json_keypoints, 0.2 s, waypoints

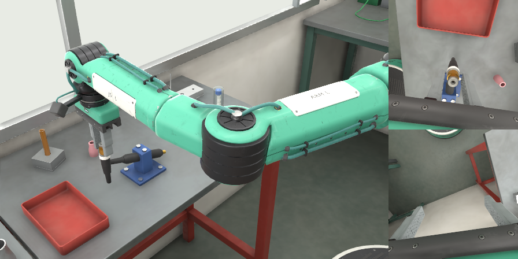R 578 2 310, 0 0 -100, 0 100 0, 110. L 454 746 135, 0 -1 -100, 99 17 0, 30. Camera -323 984 698, 71 -44 -55, -54 -84 -2
{"right": {"points": [578.1, 2.0, 430.5, 577.8, -63.2, 310.6, 577.9, 66.8, 310.3]}, "left": {"points": [454.1, 747.3, 254.8, 478.8, 750.5, 134.8, 429.7, 742.0, 134.9]}}

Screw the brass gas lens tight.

{"right": {"points": [578.0, 1.7, 430.4, 577.8, -63.4, 310.4, 577.8, 66.6, 310.4]}, "left": {"points": [453.1, 747.1, 255.3, 473.3, 761.4, 135.3, 433.9, 730.9, 135.4]}}
